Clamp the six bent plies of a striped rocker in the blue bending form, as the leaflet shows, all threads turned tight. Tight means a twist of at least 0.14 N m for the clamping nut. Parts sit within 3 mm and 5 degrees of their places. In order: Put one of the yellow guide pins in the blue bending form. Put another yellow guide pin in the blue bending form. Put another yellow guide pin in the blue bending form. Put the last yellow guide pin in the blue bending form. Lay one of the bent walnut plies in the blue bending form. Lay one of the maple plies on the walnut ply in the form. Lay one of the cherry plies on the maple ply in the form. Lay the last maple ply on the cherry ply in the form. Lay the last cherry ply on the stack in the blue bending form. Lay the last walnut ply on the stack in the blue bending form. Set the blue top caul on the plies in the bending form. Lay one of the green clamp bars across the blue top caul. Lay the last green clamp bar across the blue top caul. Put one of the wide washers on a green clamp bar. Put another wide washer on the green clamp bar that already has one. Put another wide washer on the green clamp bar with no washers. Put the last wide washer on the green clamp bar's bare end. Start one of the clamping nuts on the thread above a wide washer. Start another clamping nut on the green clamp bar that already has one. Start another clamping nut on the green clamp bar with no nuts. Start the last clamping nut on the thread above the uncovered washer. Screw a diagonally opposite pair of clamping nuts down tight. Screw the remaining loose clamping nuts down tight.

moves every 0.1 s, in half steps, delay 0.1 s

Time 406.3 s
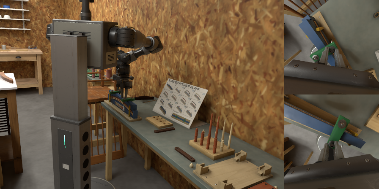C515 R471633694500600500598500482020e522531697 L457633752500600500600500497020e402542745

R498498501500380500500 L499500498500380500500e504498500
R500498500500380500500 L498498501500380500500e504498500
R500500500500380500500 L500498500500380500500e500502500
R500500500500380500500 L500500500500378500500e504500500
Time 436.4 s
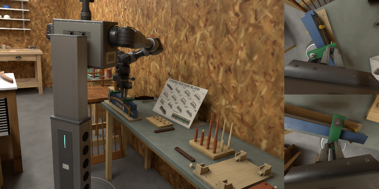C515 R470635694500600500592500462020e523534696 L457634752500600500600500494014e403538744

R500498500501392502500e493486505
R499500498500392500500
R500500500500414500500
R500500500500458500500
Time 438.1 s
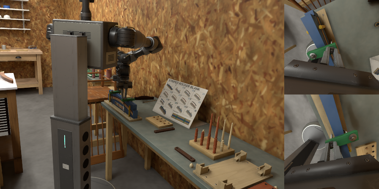C515 R470634694500600500598500520012e522532697 L457634752500600500600500494014e403538745

R499502498500608500500
R498502501500570500500
R498502501500530500500
hold
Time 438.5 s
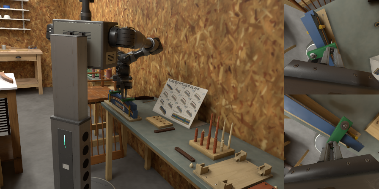C515 R470634694501600500596499471013e523534696 L457634752500600500600500494014e403538745

hold
R500500500499502503511 L499500498500500500511
hold
hold
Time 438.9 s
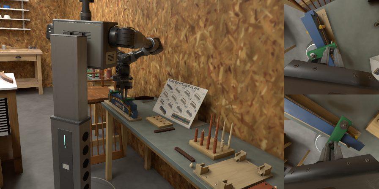C515 R470634694500600499595500470024e523534696 L457634752500600500600500494025e403538745

R498500501
R498498501 L500498500
R501480502502502499500 L497482499500498500500
R508466503502506499500 L491466495500494500500
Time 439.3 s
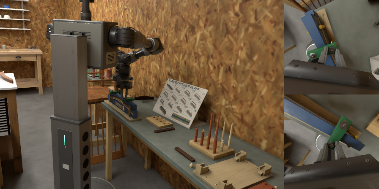C515 R470633694500600500595500469024e523533696 L456633752500600500600500494025e403537745

R533472517500524500500 L467472483500478500500
R558490532500542500500 L442490468500462500500
R567502538500550500500e551486466 L435502462500456500500e434512529
R562508535500546500500 L441508466500460500500e446504522
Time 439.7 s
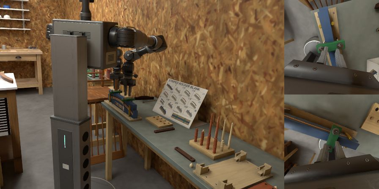C515 R480630699500600500584500446024e532529691 L447630746500600500599500517025e392537751

R539520521500528500500 L461520479500474500500e476500510
R516530507 L485530491e496508500
R502522499 L499522498e505512496
R499508498500500500500 Le504504499
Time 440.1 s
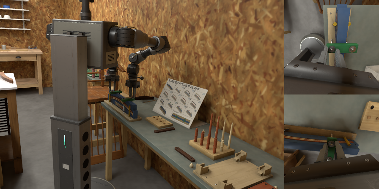C515 R485634702500600500577500436024e535531688 L442634743500600500596500528025e389538752

hold
R498500501
hold
R500500500500500500475 L500500500500500500475
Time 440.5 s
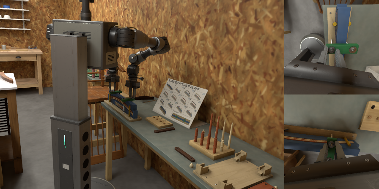C515 R485635702500600500577500436024e534532688 L442634744500600500596500528025e389538752

hold
hold
hold
hold
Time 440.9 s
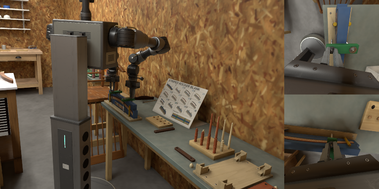C515 R485635702500600500577500436012e535532688 L442634744500600500596500528012e389538752

hold
R500500500500518500500 L500500500500518500500
R500500500500550500500 L500500500498550501500
R500500500500576500500 L500500500498574501500
R500500500500584500500 L500500500500584500500
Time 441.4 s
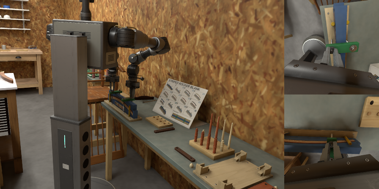C515 R485635702500600500561500421012e535533688 L442634744500600499600501506013e390536752

R500500500500566500500 L501500497500568500500
R500500500500536500500 L499500498500536500500
hold
hold
